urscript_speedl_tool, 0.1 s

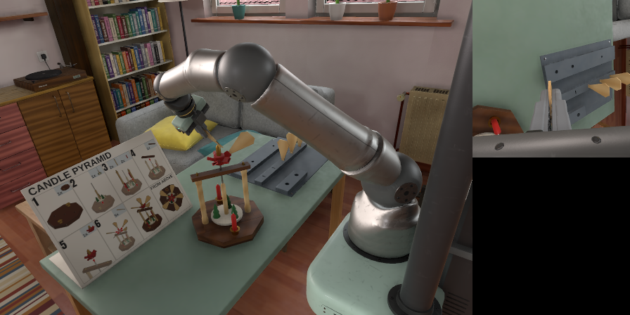R -132 428 955, 29 84 46, 57 -54 62, 2. Base. Camera 642, -4 48 88, 100 7 0

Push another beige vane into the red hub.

speedl(in_tool([-0.058, -0.141, -0.166, -0.48, -0.34, -0.09]), a=5)
rq_move(255)
set_base([0.000, 0.000, 0.00])
